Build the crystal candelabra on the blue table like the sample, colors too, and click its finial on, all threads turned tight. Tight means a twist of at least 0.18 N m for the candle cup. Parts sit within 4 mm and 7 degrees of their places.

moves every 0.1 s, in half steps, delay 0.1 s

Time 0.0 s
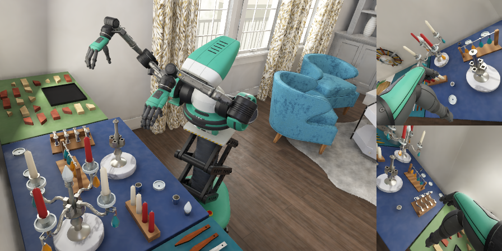C532 R397624582500600501445501416096t515488623i521606624m504606625r487607622l472604602e448633650 L475646491499600500555501583096t515512623i521394624m504394625r487393622l472396602e566619478

hold
Rm500498500
Ri498500500m500481499r500489501l500498501
Ri496500500m500456485r500458494l502476507
Ri495500500m502446462r502437467l506446496
Rm502461457r503451448l507440468
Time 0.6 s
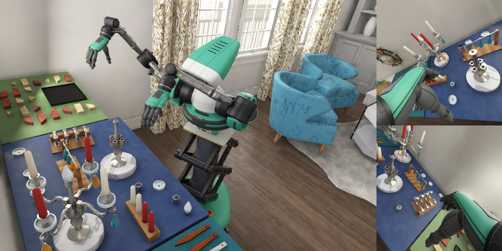C532 R397624582500600501445501416085t515488623i518605624m504570616r487575619l473587608e448633650 L475646491499600500555501583096t515512623i521394624m504394625r487393622l472396602e566619478

Ri498500500m502484471r502479458l505464455
Rl501490466
Rm500499494l500501485
Rm500500495r500500498
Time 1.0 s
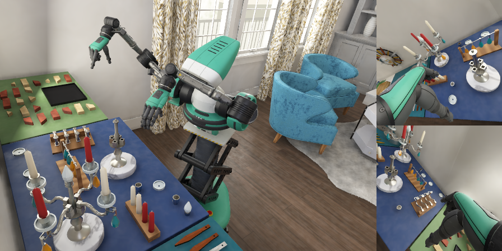C532 R397624582500600501445501416072t515488623i515605624m506544579r490539570l478538564e448633650 L475646491499600500555501583096t515512623i521394624m504394625r487393622l472396602e566619478

R497502501r500500498l500501497
R485512501501504498500r500500498
R461530501501510496500r500500498e484518492
R434554500502518494500e470534483
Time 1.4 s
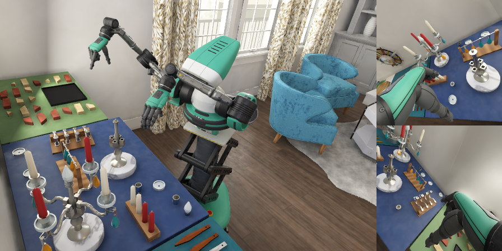C532 R395626583501600501444501417072t515488623i515606624m506544574r490539568l478539560e447633650 L475646491499600500555501583096t515512623i521394624m504394625r487393622l472396602e566619478

R412580497503524492500r500501499l501500500e460548475
R396606489507528492500r500501499e451554464
R389626478513530492500e445560451 L500498500
R390642463521530495500e443562438
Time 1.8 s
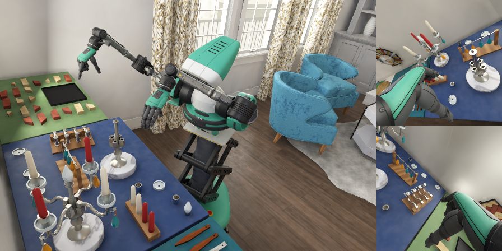C532 R378643582507600503431507428072t515488623i515606624m506544574r490540567l479539560e440641645 L475646491499600500555501583096t515512623i521394624m504394625r487393622l472396602e566620478

R398654447528528499500e444562423
R408656431536524506500e446560411
R421644417542520515500e454552401
R436620405545514524500e461540393
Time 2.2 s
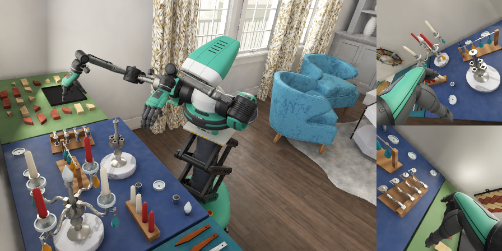C532 R358672571509597522419520444072t515488623i515606624m506544574r490540567l479539560e429654630 L475646491499600500555501583096t515512623i521394624m504394625r487393622l472396602e566619478

R449596397544510530500e471532390
R461564393544504539500e481526392
R471536396540498542500e488512396
R481510402535494544500
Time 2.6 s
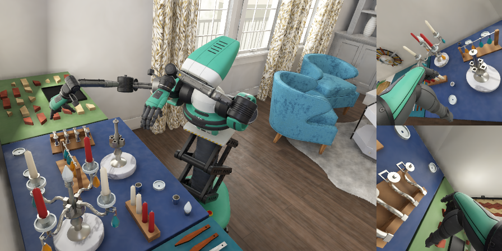C532 R348690553492587549412518455072t515488623i515606624m506544574r490540567l479539560e423661608 L475646491499600500555501583096t515512623i521394624m504394625r487393622l472396602e566620478

R489492411530494542500
R495482424525492538500
R497482442517494529500e504496453
R499484466510496519500
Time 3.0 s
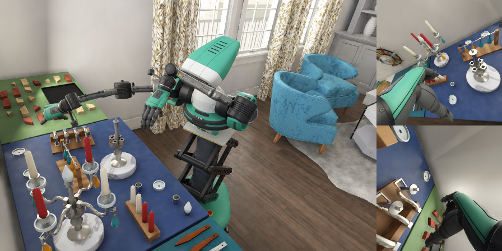C532 R345688537468570564412503453072t515488623i515606624m506544574r490540567l479539560e423662592 L475646491499600500555501583096t515512623i521394624m504394625r487393622l472396602e566620478

R499492485505498510500
hold
hold
hold
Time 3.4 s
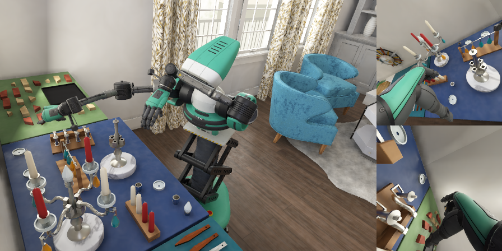C532 R344686533463566566412499452072t515488623i515606624m506544574r490540567l479539560e423661588 L475646491499600500555501583096t515512623i521394624m504394625r487393622l472396602e566620478

hold
R504514499502500494500t500504501i500496501
R507532498503500491500t500510502i500491502
R507552498t500511501i500488501
R504560499501500496500t500513500i500487500
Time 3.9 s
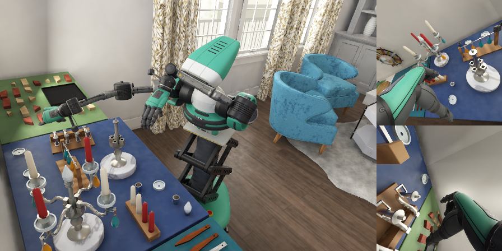C532 R345689533465566566412502452065t515492624i515601625m506544574r490540567l479539560e423662587 L475646491499600500555501583096t515512623i521394624m504394625r487393622l472396602e566620478

R502558501t500510500i500489500
R497548501499500504500t500511500i500488500
R497536503498500506500t500512500i500488500
R498528506498498506500t500511500i500488500
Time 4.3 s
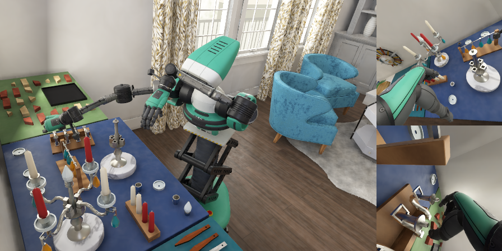C532 R345700533466566567412503452042t515507625i515584626m506544574r490540567l479539560e424666587 L475646491499600500555501583096t515512623i521394624m504394625r487393622l472396602e566620478

R499514504499498504500t500510500i500494500
Rt500508500i500495500
Rt500501499i500495499r500500499
Rt501513497i502482496m500500498r500500497l500500498
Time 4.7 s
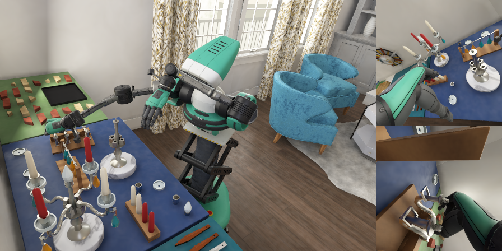C532 R345704534463566566413500451023t515520625i516573626m506544574r490540567l479539560e424668589 L475646491499600500555501583096t515512623i521394624m504394625r487393622l472396602e566620478

Rt500501500i500499500m501500500r500500499l500499500
Rt501513498i501490498m500500499r500500499l500500499
Rt499496501i498507502m500500501r500500501l500500501
hold
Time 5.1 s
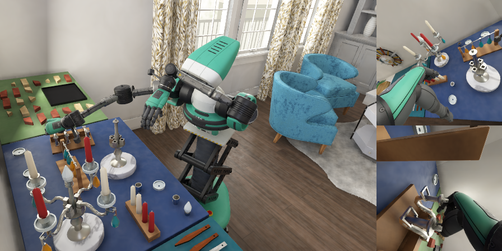C532 R345704534464566566413500451012t516527624i516564624m507544573r490540565l479539559e424668589 L475646491499600500555501583096t515512623i521394624m504394625r487393622l472396602e566620478

R500498500
Ri500503500
hold
hold
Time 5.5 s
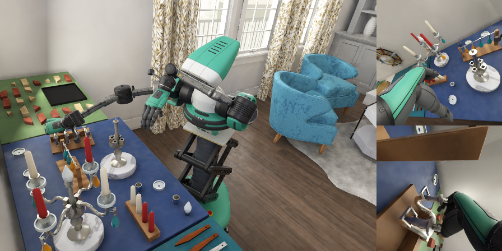C532 R345704534464566566413500451019t515523624i515570625m506544574r490540566l479539559e424668589 L475646491499600500555501583096t515512623i521394624m504394625r487393622l472396602e566620478

hold
R495506509500502500500
R490514516
R488520521
R490518518499500502500
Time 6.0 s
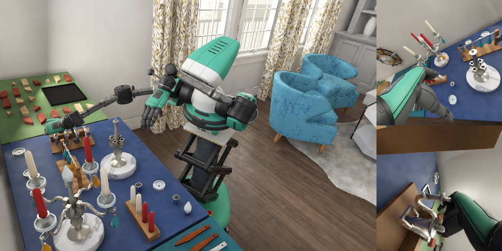C532 R343706536464566566412500452019t515523624i515570625m506544574r490540566l479539559e424668589 L475646491499600500555501583096t515512623i521394624m504394625r487393622l472396602e566620478

R493514514
R497510509
R498504506
hold
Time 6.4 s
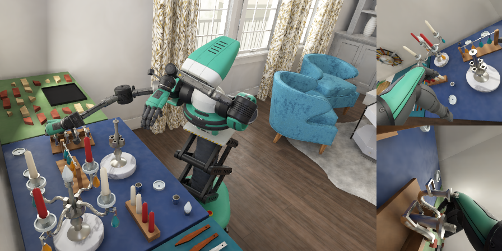C532 R342709538464566566412500452019t515523624i515570625m506544574r490540566l479539559e424669591 L475646491499600500555501583096t515512623i521394624m504394625r487393622l472396602e566620478

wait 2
Rt500505500i499496500
hold
Rt500505500i500495500
Rt500504500i500495500
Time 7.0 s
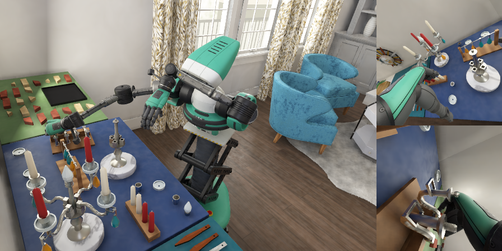C532 R342709538464566566412500452014t515527624i515568625m506544574r490540566l479539559e424669591 L475646491499600500555501583096t515512623i521394624m504394625r487393622l472396602e566620478

Rt500504500i501495500
Rt500504500i501495500
Rt500504500i501495500
Rt500499500i500495500
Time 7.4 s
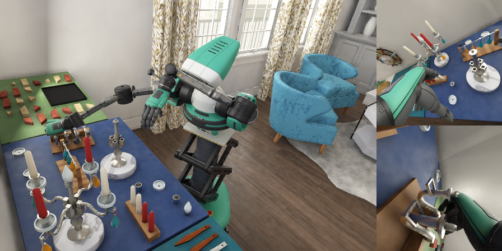C532 R342709538464566566412500452007t515531624i516562626m506544574r490540566l479539559e424669591 L475646491499600500555501583096t515512623i521394624m504394625r487393622l472396602e566620478

Rt500501500i500498500
Rt501512496i502489496m500500499r500500499l500500499
Rt503524492i504479491m500500497r500500497l501500497
Rt503530487i505473486
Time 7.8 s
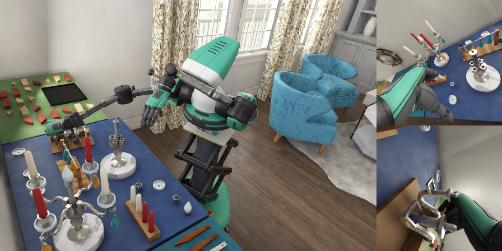C532 R342709538464566566412500452004t515532624i516559626m506544574r490540566l478539559e424669591 L475646491499600500555501583096t515512623i521394624m504394625r487393622l472396602e566620478

R500494500t503528488m500500497r500500497l501501497
R501486498t503529488i504472486m500500497r500500497
R501478498m500500497l500500498
R503474499m500500497r500500497l500500498
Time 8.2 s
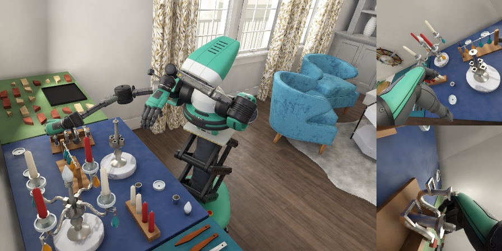C532 R342708538464566566412500452002t515534624i516558625m506544570r490540562l479540555e423669591 L475646491499600500555501583096t515512623i521394624m504394625r487393622l472396602e566620478

R502472501
R502474501m500500497r500501497l500501498e497484501
R502470501
R503460499m500500497l500501498
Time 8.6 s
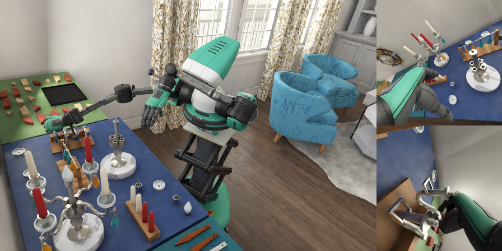C532 R342703538464566566412500452002t515534624i516558625m507544567r490540559l479540553e423667592 L475646491499600500555501583096t515512623i521394624m504394625r487393622l472396602e566620478

R507444498498496499500t505528488r500501499
R513428498497490501500
R524410504496482505500m500501499r499501499l500501499
R535396508495470509500
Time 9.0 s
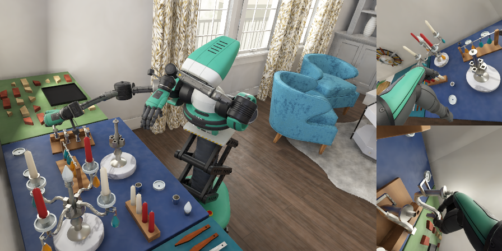C532 R343693538462566564414499450002t515534624i516558625m507544564r490541557l478541551e423663594 L475646491499600500555501583096t515512623i521394624m504394625r487393622l472396602e566620478

R548390513495460509500
R562392516495454509500i505473487r500502499
R573398515497452509500
R584404515499452508500
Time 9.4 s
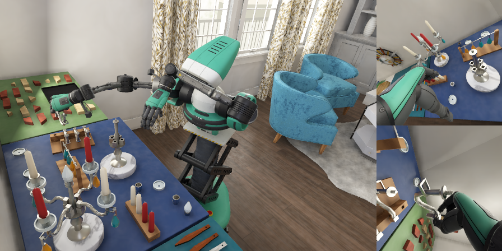C532 R351672539443565550429492430003t515534624i516558625m507545563r490542556l478542551e423658610 L475646491499600500555501583096t515512623i521394624m504394625r487393622l472396602e566620478

R593414514502450507500
R600424510503446503500
R604436505506444502500
R604446500506444502500
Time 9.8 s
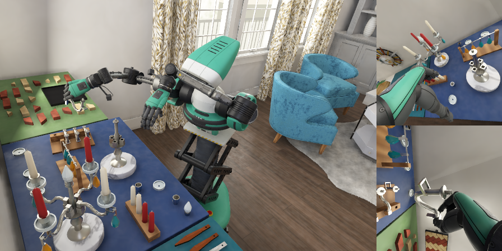C532 R368655541426561527458489410003t515534624i516558625m507545563r490543555l478542550e428654628 L475646491499600500555500583096t515512623i521394624m504394625r487393622l472396602e566620478

R602458493508444501500
R600468488510442497500
R596478481510442495500
R592486475508442494500
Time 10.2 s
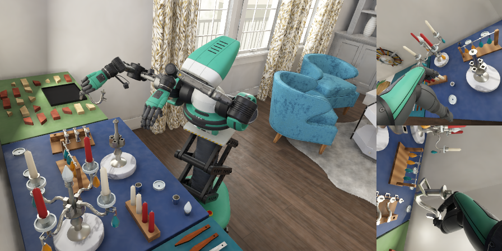C532 R388646539420560501495495400003t515534624i516558625m507545563r490543555l478542550e434651639 L475646491499600500555501583096t515512623i521394624m504394625r487393622l472396602e566620478

R585494470508442494500
R580500467509442493500
R572506464511444493500
R568510458509444493500
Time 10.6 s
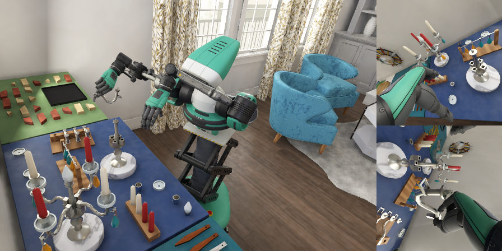C532 R406645533427563474533501406003t515534624i516558625m507545563r490543555l478542550e435650641 L475646491499600500555501583096t515512623i521394624m504394625r487393622l472396602e566620478

R562516456509442493500
R558522455510442491500
R552526455510444491500
R548528453510444491500
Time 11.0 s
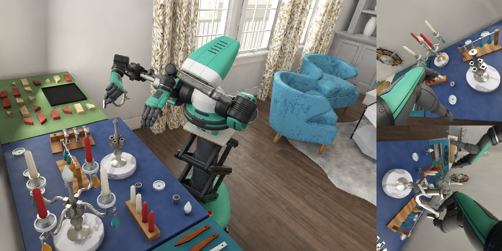C532 R419648524444568453567504426003t515534624i516558625m507545563r490543555l478542550e432651636 L475646491499600500555501583096t515512623i521394624m504394625r487393622l472396602e566620478

R542532453509444493500e471506443
R538536452509444493500e473506438
R533540454507444492500e476506434
R530544456508446490500
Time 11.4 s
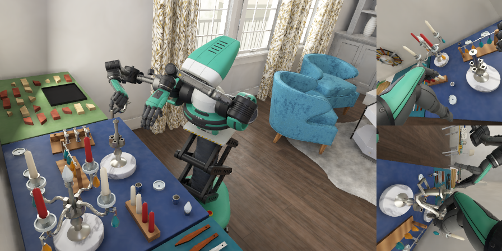C532 R429654514468574441590504457003t515534624i516558625m507545563r490543555l478542550e426652624 L475646491499600500555501583096t515512623i521394624m504394625r487393622l472396602e566619478

R523546459505458493500
R518544468503478497500
R514540479
R508530490
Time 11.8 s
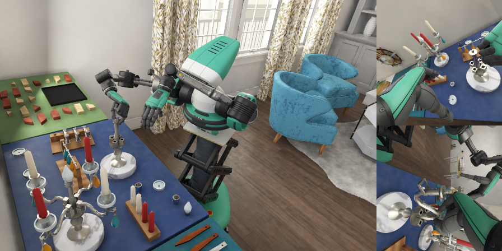C532 R435664506490577438599500485003t515534624i516558625m507545563r490543555l478542550e423655613 L475646491499600500555501583096t515512623i521394624m504394625r487393622l472396602e566619478

R504522495
R501510498
hold
hold
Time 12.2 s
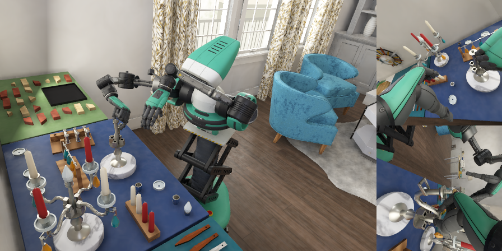C532 R436669504490577438599500484003t515534624i516558625m507545563r490543555l478542550e423656613 L475646491499600500555501583096t515512623i521394624m504394625r487393622l472396602e566619478

hold
R501500503
R501506503499502496500
R501508503
